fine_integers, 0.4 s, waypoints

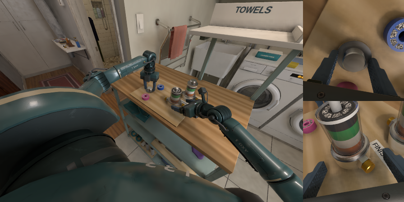R 500 204 46, 29 83 -48, 95 -33 1, 96. L 512 450 32, 0 0 -100, 35 -94 0, 52. Base. Camera 91 56 439, 55 49 -68, 67 -74 0
50013,20430,4579,-18646,-13377,-11078,9600,51184,44984,3150,30904,5526,37,5204,0,0,0

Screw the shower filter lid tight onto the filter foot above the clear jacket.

50009,20437,4577,-18645,-13377,-11076,9600,51261,44947,3145,30903,5529,45,1061,2,1,0
